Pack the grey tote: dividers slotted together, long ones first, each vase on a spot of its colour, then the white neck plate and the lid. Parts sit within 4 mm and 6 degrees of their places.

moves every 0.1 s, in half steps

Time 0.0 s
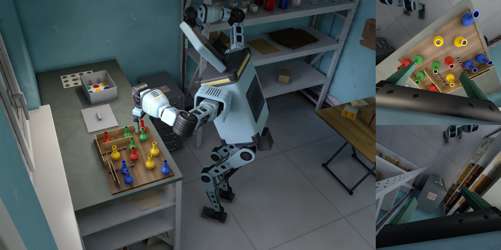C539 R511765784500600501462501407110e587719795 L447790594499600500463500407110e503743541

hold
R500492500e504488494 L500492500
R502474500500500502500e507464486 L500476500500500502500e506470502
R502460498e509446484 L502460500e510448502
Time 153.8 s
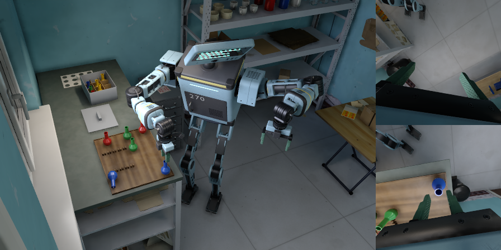C539 R479816557500600500547500412039e436763621 L614782548500600499593500462110e665730606

R500500500
hold
R500506500
R498514500
R498524498
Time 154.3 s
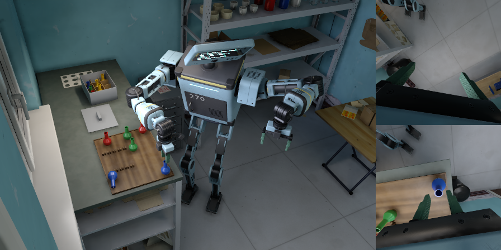C539 R479818557500600500547500412039e436764621 L614782548500600499593500462110e666730606

R500534498
R500536500
R500528500
R500516500
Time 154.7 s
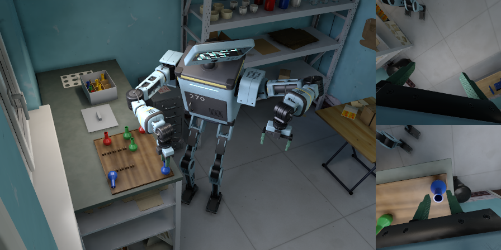C539 R479825557500600500547500412039e436767621 L614782548500600499593500462110e665730606

R500508500
hold
R500502500
R500500500500500500461
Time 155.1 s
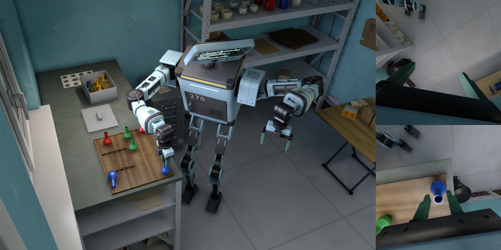C539 R479825557500600500547500412039e436768621 L614782548500600499593500462110e666730606

R500500500
hold
hold
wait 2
R500488500
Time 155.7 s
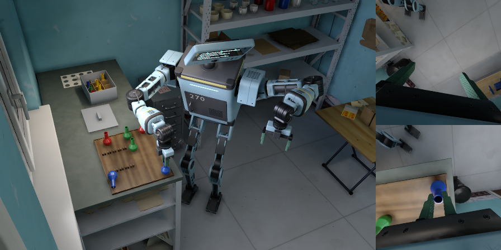C539 R479825557500600500547500412021e436768621 L614782548500600499593500462110e665730606

R500470502
R496444506e492466502
R491424514e484456507
R482414533e469456519
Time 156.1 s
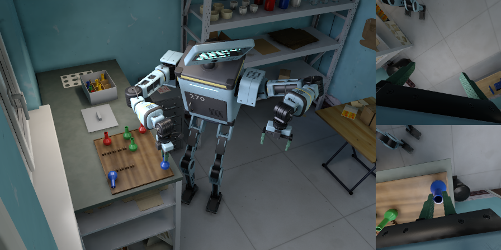C539 R478814559500600500547500412021e434762622 L614782548500600499593500462110e665730606

R470420553e454462534
R459432570
R452452582
R448468591
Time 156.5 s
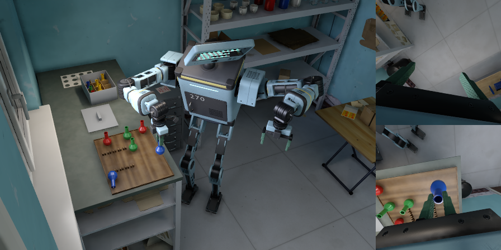C539 R470800573500600499547499412021e422755632 L614782548500600499593500462110e666730606

R446480593
R446490593
R444496595e444498587
R444498597e448496595
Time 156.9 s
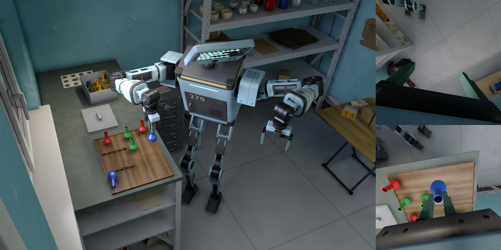C539 R459797593500600499547500412021e408755650 L614782548500600500593500462110e666730606

R444500595
R444502595502500500500
R444504595
R446502595
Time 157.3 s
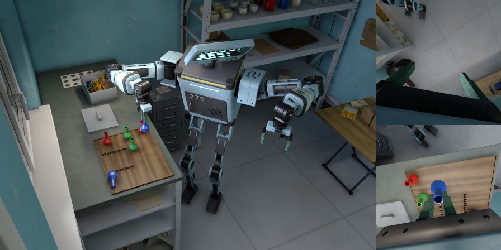C539 R447797613500600500547500412021e400756673 L614782548500600500593500462110e666730606

R446500595
R444500595
R444500595
R446500595
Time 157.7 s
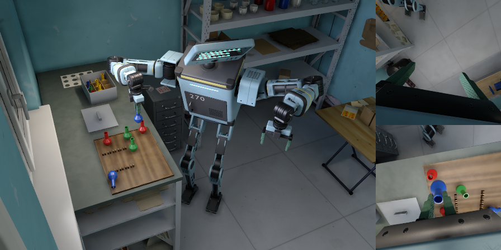C539 R436797632500600500547500412021e398758700 L614782548500600499593500462110e666730606

R446500595
R446500595
R446500595e546510618
R446500593
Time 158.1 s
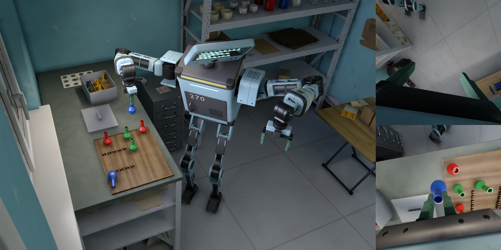C539 R425797652500600500547500412021e406759728 L614782548500600499593500462110e666730606

R444502593
R444500593
R446500595e576482589
R448500595e582460580
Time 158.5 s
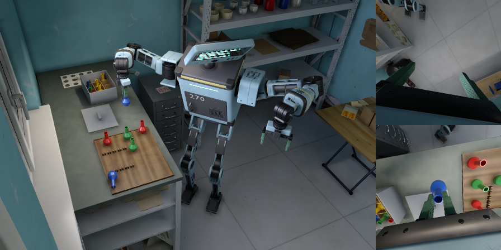C539 R411797675500600500547500412021e421759749 L614782548500600499593500462110e666730606

R446498593e579456566
R444498593e571478553
R444500593e560496541
R446502593e549502530
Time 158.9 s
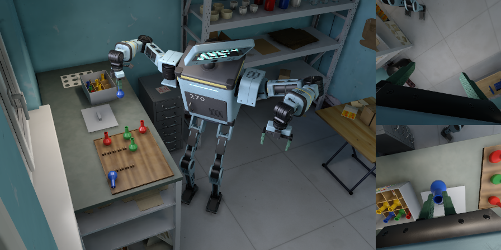C539 R401797693500600501547501412021e437754762 L614782548500600499593500462110e666730606

R446500593e541504524
R446500595e535504518
R446500595e529502515
R446500593e518502509
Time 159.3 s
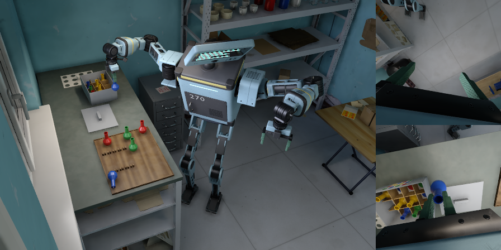C539 R389797714500600501547501412021e445755766 L614782548500600500593500462110e666730606

R444500591e510502506
R444502593e500500500
R446500593e496498498
R446500591e490496494
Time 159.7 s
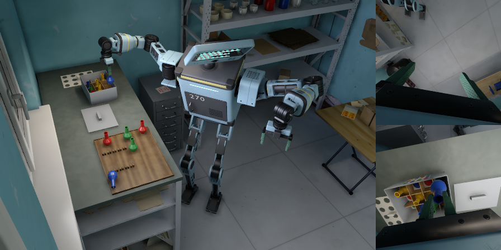C539 R376797737500600501547501412021e446755767 L614782548500600499593500462110e666730606

R446500589e482496491
R450502582
R455504572
R466506552
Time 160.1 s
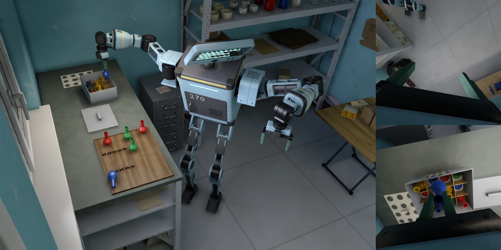C539 R366797755500600501547501412021e441754765 L614782548500600499593500462110e666730606

R477504529
R489502513
hold
R500500498
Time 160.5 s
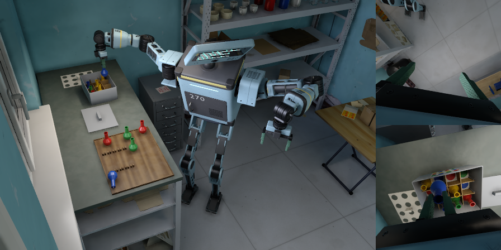C539 R363798760500600502547502412021e439754763 L614782548500600499593500462110e665730606

hold
R500502498
R500514498
R500528496
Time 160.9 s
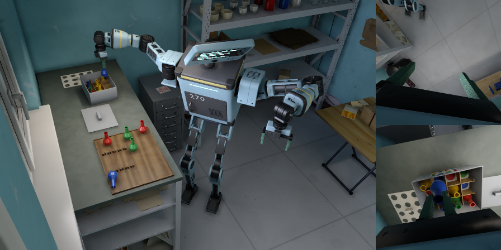C539 R363799759500600502547502412021e439754763 L614782548500600499593500462110e665730606

R500552498
R500574500
R500582500
R500578498
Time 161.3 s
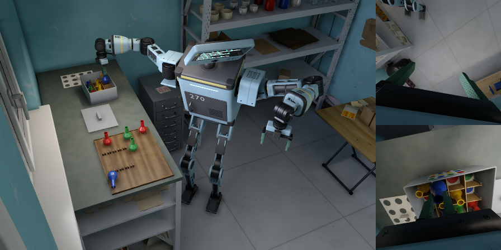C539 R363814759500600502547502412021e440760764 L614782548500600499593500462110e665730606

R500560498
R500540500
R500526500
R500518500
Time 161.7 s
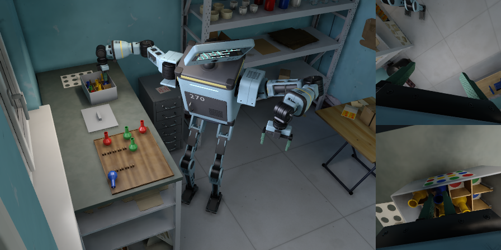C539 R363823759500600502547502412021e440764764 L614782548500600499593500462110e665730606

R500508500
hold
hold
R500502500500502500510
R500502500500502500509
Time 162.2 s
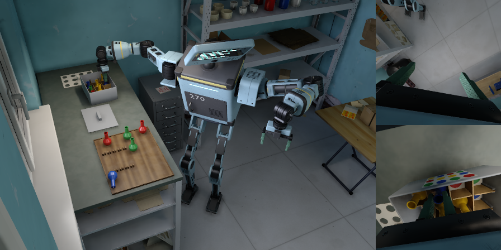C539 R363825759500600502547502412021e440764764 L614782548500600499593500462110e665730606

hold
hold
hold
hold
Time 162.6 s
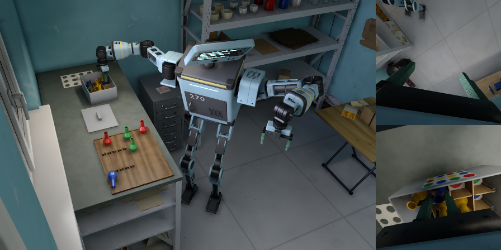C539 R363825759500600502546502411030e440764764 L614782548500600499593500462110e665730606

hold
hold
R500492500
R500480500e500500500
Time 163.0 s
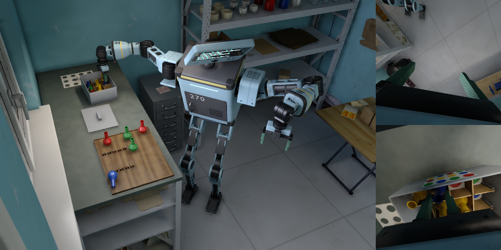C539 R363825759499600502546502411030e440764764 L614782548500600499593500462110e665730606

R502462500500498500500
R502442496
R505442478502494498503
R510464449504486494500
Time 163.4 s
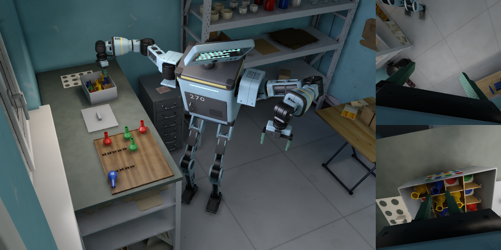C539 R364813756500600503550502413033e440760764 L614782548500600499593500462110e665730606

R512484423506478490500
R516494405508474490500
R519498399508472490505
R519498397509472488500e461496474
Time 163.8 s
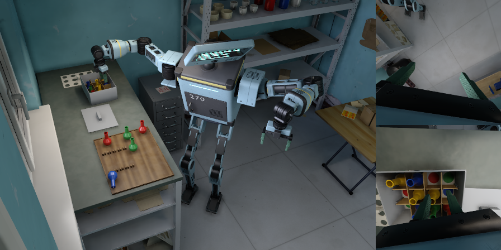C539 R367812735507599509566502425038e435757761 L614782548500600499593500462110e665730606

R519498399509472488503e454500468
R517500399510472490500e456494466
R517500399510474490503e452484458
R517498397512472491500
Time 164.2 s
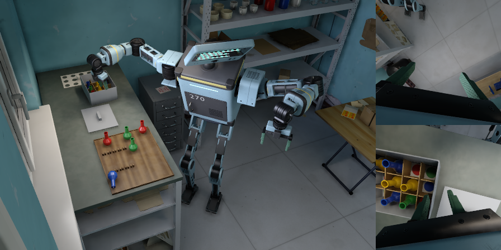C539 R371812713512597519580502440044e425756753 L614782548500600499593500462110e665730606

R517498399512472491503
R517498399512472491500
R517500399512472491503
R515500399512472493500
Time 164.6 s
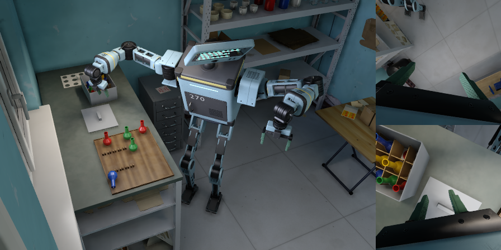C539 R375812691513594531591501459050e413756740 L614782548500600499593500462110e665730606

R515498399512472493503
R515498399514472495500
R512498419512478497503
R508500454506488498500
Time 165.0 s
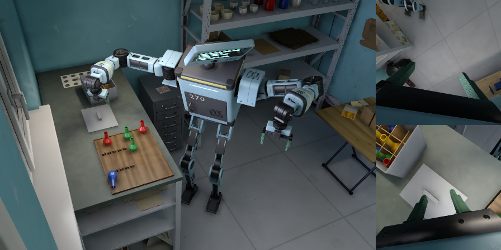C539 R378811672509591541597501476056e403759722 L614782548500600500593500462110e665730606

R503498478502494500500
R501500486502494500500
R501500484
R503500482502496498500
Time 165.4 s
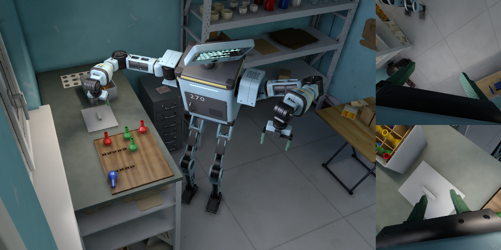C539 R378811669508590542598501479056e401760717 L614782548500600499593500462110e665730606

R503500482502496498500
R503502484502496500500
R501500484502494500500
R501498484502494500500e495498484
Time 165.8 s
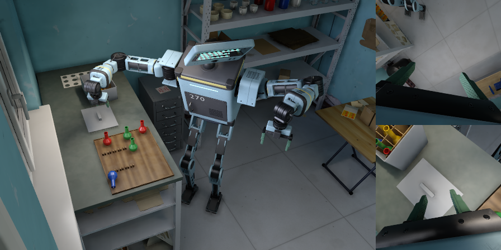C539 R379811664507590544599501483056e400761714 L614782548500600499593500462110e665730606

R501498484502496500500e495496484
R501500484502496500500e495496484
R504500468506492500503e490494464
R509498434510482500500e484476425
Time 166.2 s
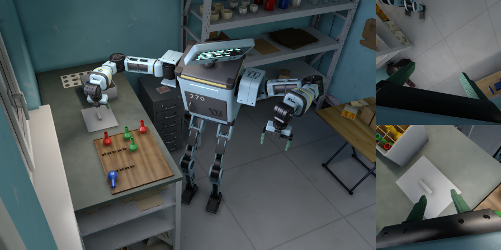C539 R379812660505588547599500488059e399761709 L614782548500600500593500462110e665729606

R511492401514472499503e487468390
R513488385516468501500e494464372
R515496395514472501500e502478380
R514500409512476499500e511486395
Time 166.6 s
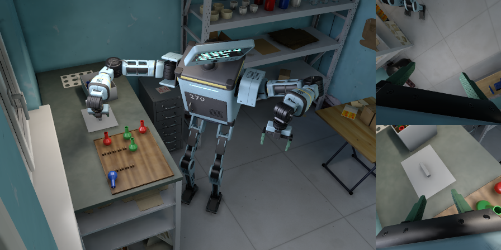C539 R382811637494582556600501509062e398755684 L614783548500600500593500462110e665730606

R509500428510480500503e516482413
R506498450506486502500e515478439
R503502472502492502500e510482465
hold
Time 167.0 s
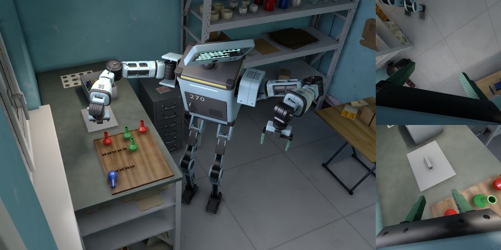C539 R383810627488580559598501519065e401751670 L614782548500600499593500462110e665730606

hold
R500502502
hold
B501501500
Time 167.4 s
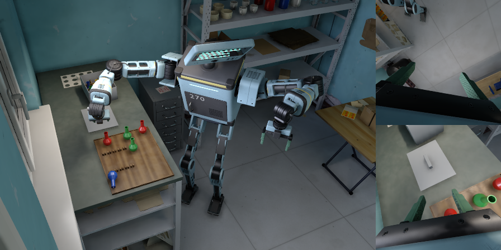C539 R383811627488580559598501518065e401750669 L614782548500600499593500462110e665730606

B505504500
B511509501
B517514501
B523519501
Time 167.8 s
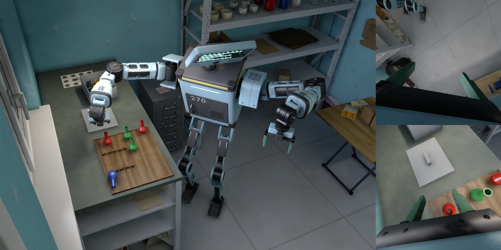C539 R385811622488580558598501519065e402750664 L616782544500600499593500463110e667730601

B528523501
B533526502
B536530502
B540533502
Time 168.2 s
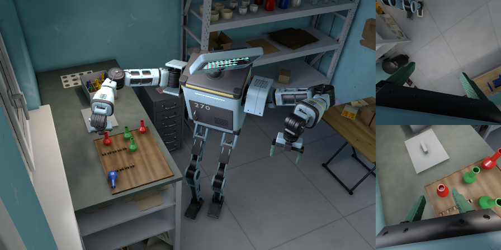C539 R391811601488580559598501519065e408750646 L622782524500600499593500463110e673730585

B542535502
B544536502
B545537502
B545537502
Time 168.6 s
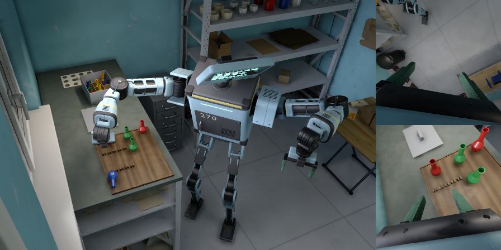C539 R399811576488580559598501520065e415750622 L631782500500600499593500464110e681730562

R500500500 B544536502
B543535502
B541533502
B538530502
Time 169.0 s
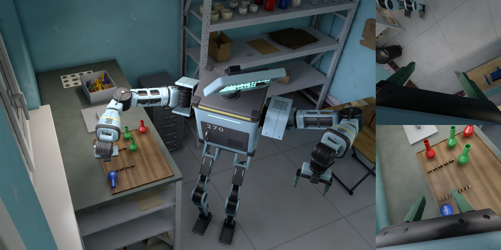C539 R407811552487580559598501520065e423750598 L639782478500600500593500464110e688730540

B533527501
B529524501
B524520501
B518515501
